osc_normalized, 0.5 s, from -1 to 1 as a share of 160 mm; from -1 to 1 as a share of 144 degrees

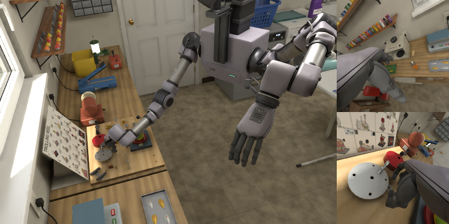R 581 -404 34, 0 -3 -100, -21 -98 3, 19, tips 16 23 108, 23 69 110, 5 44 75, -11 40 67, -27 37 60. L 592 425 556, 0 0 -100, -100 0 0, 96, tips 15 12 123, 26 -105 124, 5 -106 125, -16 -106 122, -40 -102 103. Base. Camera 1147 696 1127, -56 -59 -59, -69 72 -7

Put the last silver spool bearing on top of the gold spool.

[0.007, 0.003, -0.094, 0.000, 0.000, 0.000, 0.61, 0.000, 0.000, 0.000, 0.000, 0.000, 0.000, 0.000, 0.000, 0.000, 0.000, 0.000, 0.000, 0.000, 0.000, 0.000, 0.000, 0.000, 0.000, 0.000, 0.000, 0.000, -1.00, 0.000, 0.000, 0.000, 0.000, 0.000, 0.000, 0.000, 0.000, 0.000, 0.000, 0.000, 0.000, 0.000, 0.000, 0.000, 0.000, 0.000, 0.000]
